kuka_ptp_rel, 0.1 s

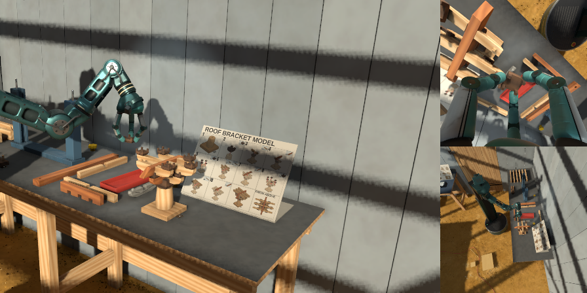R joints -24 55 85 -34 -112 -146, 589 169 271, 0 0 -100, -86 51 1, 36, tips 0 -25 152, 24 14 152, -23 13 153. Torso joints 592. Base. Camera 697 -1312 696, 14 95 -29, 99 -13 7

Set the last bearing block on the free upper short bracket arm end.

PTP_REL {A1 1.80, A2 0.75, A3 -3.49, A4 0.03, A5 1.76, A6 2.24}
GRIP(20.8)
SET_index({index_x 0.0, index_y 0.9, index_z -0.8})
